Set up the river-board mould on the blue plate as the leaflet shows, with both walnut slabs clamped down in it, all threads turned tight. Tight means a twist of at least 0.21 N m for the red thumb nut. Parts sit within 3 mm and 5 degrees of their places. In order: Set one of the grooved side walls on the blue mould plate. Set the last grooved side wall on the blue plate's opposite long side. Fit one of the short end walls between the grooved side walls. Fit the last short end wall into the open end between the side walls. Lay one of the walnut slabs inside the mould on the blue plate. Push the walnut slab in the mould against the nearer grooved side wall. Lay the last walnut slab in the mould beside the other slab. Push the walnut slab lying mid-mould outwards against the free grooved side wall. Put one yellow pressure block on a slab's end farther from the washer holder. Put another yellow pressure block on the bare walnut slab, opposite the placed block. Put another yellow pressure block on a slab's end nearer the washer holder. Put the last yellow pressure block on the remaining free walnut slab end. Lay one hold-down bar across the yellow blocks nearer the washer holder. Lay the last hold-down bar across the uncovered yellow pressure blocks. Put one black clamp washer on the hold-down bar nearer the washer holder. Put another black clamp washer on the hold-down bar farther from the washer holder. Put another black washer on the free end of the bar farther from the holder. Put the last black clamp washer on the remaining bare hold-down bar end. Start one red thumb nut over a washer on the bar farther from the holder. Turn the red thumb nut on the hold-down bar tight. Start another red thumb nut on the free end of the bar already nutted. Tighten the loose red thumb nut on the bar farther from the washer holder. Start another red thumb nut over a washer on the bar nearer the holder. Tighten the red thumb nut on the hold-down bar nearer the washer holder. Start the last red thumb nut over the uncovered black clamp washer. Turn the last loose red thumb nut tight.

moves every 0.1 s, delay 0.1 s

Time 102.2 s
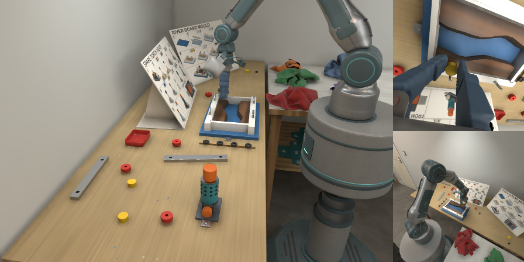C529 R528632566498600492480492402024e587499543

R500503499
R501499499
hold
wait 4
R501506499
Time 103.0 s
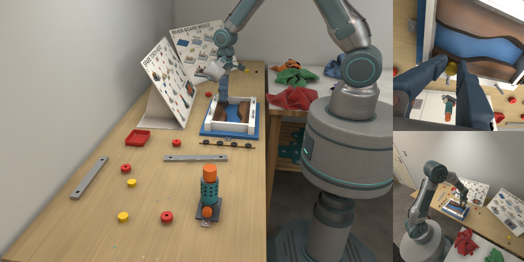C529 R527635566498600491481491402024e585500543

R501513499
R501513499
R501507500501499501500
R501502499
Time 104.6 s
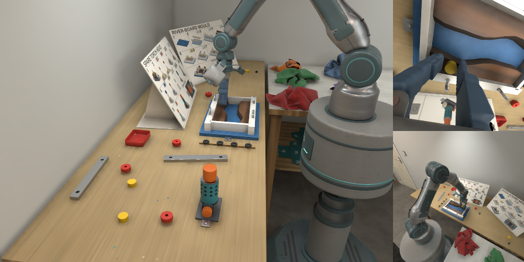C529 R527637565498600491482491402032e583502544

R507466518500503501500
R511476534501504501500
R513490547501506502500
R515500553500507502500
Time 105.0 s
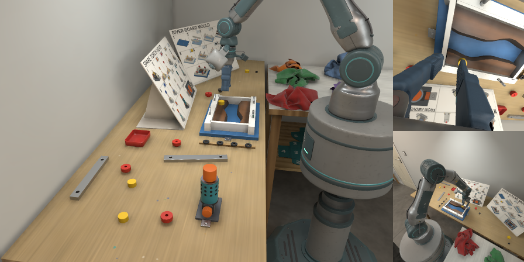C529 R531626576496600492478492403032e591497545

R516503554501507502503
R517504553502507502500
R517504553502507502500
R516504554502507502500
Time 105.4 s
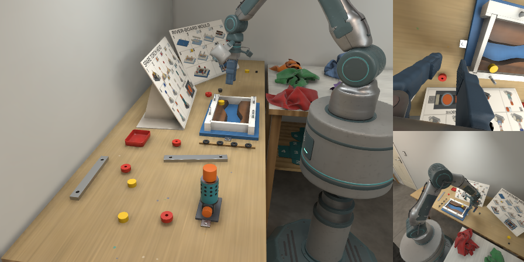C529 R537628600492599493467491406035e594500556

R516504554502507502500
R516504553502506502500
R516504553502507502500
R516504554502507502500
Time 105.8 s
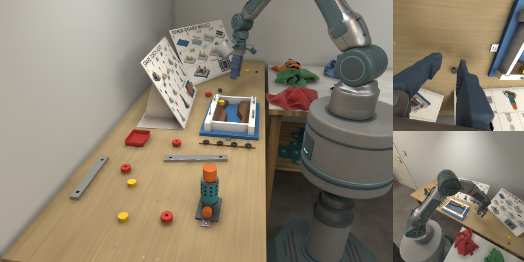C529 R544630624488599495459491409035e597505568

R516503554502507502503
R516503554502507502500
R516504553502507502500
R516504554503507502500
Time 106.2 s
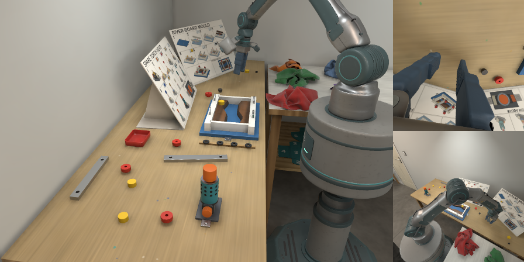C529 R551632649485599498449491414038e601513581

R516504554503507502500
R516503553502507502500
R516503553502507502500
R516504554503507502500
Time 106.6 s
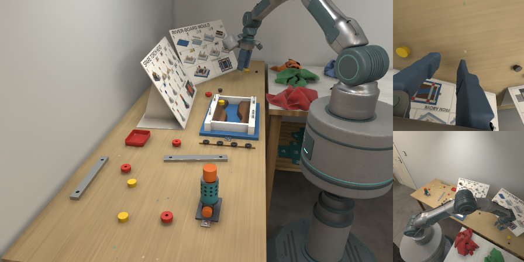C529 R558634673482598502441491420038e604525593

R516504554503507502500
R515503551503506502500
R514503546503506502500
R510505531502504501500
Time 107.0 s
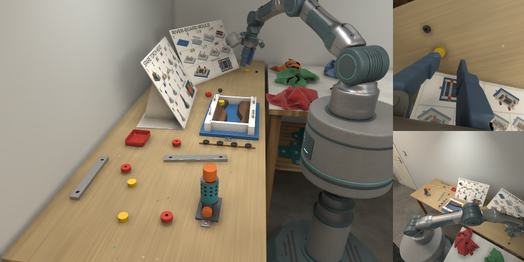C529 R565636696480598506434491426038e608543605

R505507516
R502504506502501500500
hold
hold
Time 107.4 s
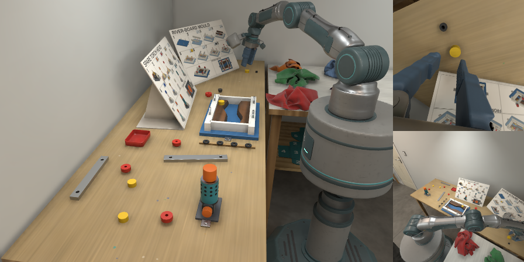C529 R567639703480598508431492428038e609556610

hold
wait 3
R501498497
hold
hold
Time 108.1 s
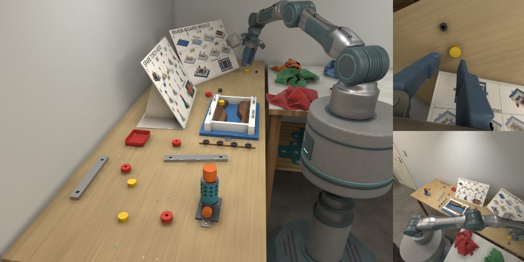C529 R567639703480597509431492428038e609555609

hold
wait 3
R501506497498500499500
R502514495497500498500
R502518494497500497500
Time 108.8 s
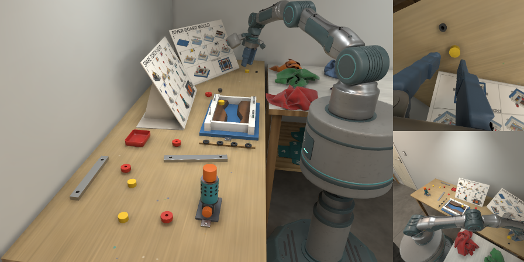C529 R567639703480598508431492428038e609556610

R502515495497500497500
R502510497
R503506499
R503501499
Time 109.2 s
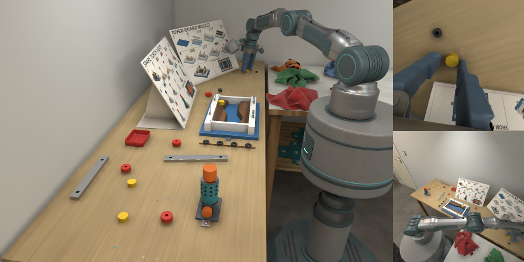C529 R567647702484599503431491428038e608564611

hold
hold
R501498498500500500461
hold
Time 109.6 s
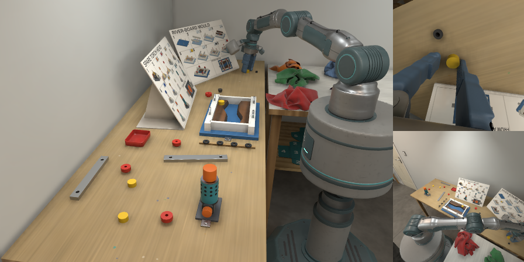C529 R567648702484599503431491428038e608565611

hold
hold
hold
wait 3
R501491494
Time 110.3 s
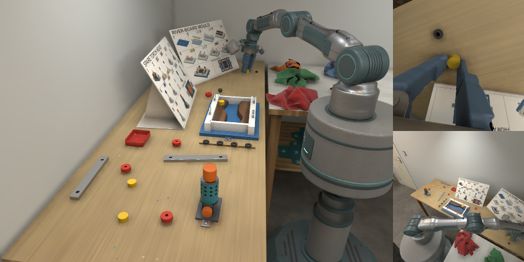C529 R567648702484599503431491428024e608565611

R500484487500499500500
R497484472501497500500
R496491458500495500500
R495493449500494500500
